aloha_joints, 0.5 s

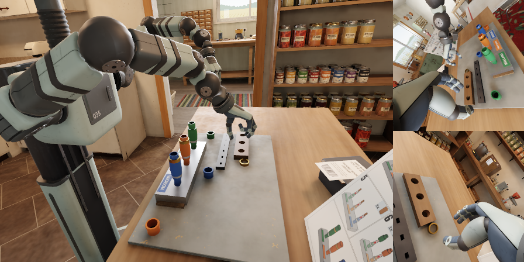R joints 119 4 61 88 46 3 -26, 558 51 128, 1 0 -100, 92 39 1, 39, tips 13 13 105, 20 65 105, 5 65 106, -8 34 55. L joints 168 60 21 114 40 -35 -87, 435 277 218, 0 1 -100, -56 83 0, 39, tips 12 -13 105, 20 -65 106, 5 -65 105, -9 -34 55. Torso joints 728. Base. Camera 582 -566 460, -23 86 -45, 97 22 -8
[2.934, 1.044, 0.372, 1.992, 0.701, -0.615, -1.518, 0.49, 0.012, -0.013, 0.105, 0.020, -0.065, 0.106, 0.005, -0.065, 0.105, -0.009, -0.034, 0.055, 2.084, 0.063, 1.058, 1.527, 0.810, 0.054, -0.446, 0.49, 0.013, 0.013, 0.105, 0.020, 0.065, 0.105, 0.005, 0.065, 0.106, -0.008, 0.034, 0.055, 0.728, 0.000, 0.000, 0.000]

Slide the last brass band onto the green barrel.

[2.937, 1.043, 0.374, 1.993, 0.702, -0.617, -1.515, 0.48, 0.012, -0.014, 0.105, 0.020, -0.064, 0.106, 0.005, -0.065, 0.105, -0.009, -0.034, 0.055, 1.906, -0.084, 1.005, 1.358, 0.853, 0.181, -0.288, 0.49, 0.013, 0.013, 0.105, 0.020, 0.065, 0.105, 0.005, 0.066, 0.106, -0.008, 0.034, 0.055, 0.727, 0.000, 0.000, 0.000]
